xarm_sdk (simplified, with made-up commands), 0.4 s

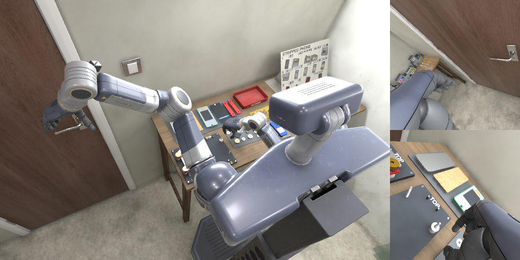R 433 -115 931, 1 0 -100, 94 34 1, 15, tips 15 26 124, 15 68 125, 7 44 69, -10 41 62, -22 40 56. L 423 528 1367, 0 0 -100, -59 -80 0, 96, tips 15 12 123, 21 -106 124, 4 -106 125, -13 -107 122, -28 -104 102. Base. Camera -112 399 1919, 52 -29 -80, -44 -90 4
right.set_servo_cartesian([433.1, -115.1, 931.3, 179.2, 0.2, 109.6])
right.set_gripper_position(136)
right.move_thumb(15.0, 25.7, 124.1)
right.move_index(14.8, 68.1, 125.0)
right.move_middle(6.7, 44.0, 68.8)
right.move_ring(-10.2, 40.7, 61.8)
right.move_little(-21.9, 39.9, 55.6)
left.set_servo_cartesian([423.2, 528.1, 1366.9, 179.8, 0.0, -36.4])
left.set_gripper_position(850)
left.move_thumb(15.1, 12.0, 123.1)
left.move_index(21.1, -105.7, 124.2)
left.move_middle(4.0, -106.2, 125.3)
left.move_ring(-12.5, -106.9, 121.5)
left.move_little(-28.1, -104.4, 102.2)
base.move(0.0, 0.0, 0.0)

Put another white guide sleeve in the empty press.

right.set_servo_cartesian([405.3, -193.7, 925.8, 180.0, 0.2, 125.4])
right.set_gripper_position(147)
right.move_thumb(14.6, 24.5, 124.6)
right.move_index(14.8, 68.1, 125.4)
right.move_middle(6.7, 43.9, 70.6)
right.move_ring(-10.3, 40.3, 65.1)
right.move_little(-21.9, 40.0, 58.0)
left.set_servo_cartesian([422.7, 527.9, 1367.1, 179.9, 0.0, -36.4])
